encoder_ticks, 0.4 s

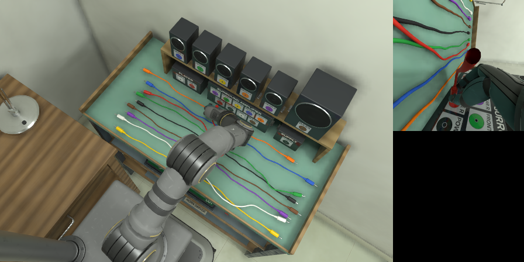R joints 7 49 -1 96 -96 -52 -10, 574 77 32, 65 18 -74, -21 98 5, 2, tips 11 28 105, 13 49 106, 6 37 54. Torso joints 588. Base. Camera 111 -148 1062, 32 21 -92, 56 -83 0
2133,2602,2041,3136,954,1457,1932,2,11,28,105,13,49,106,6,37,54,588,0,0,2048

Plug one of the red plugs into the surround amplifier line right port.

2160,2580,2079,3225,1105,1500,1752,0,13,37,103,14,41,104,6,37,54,588,0,0,2048
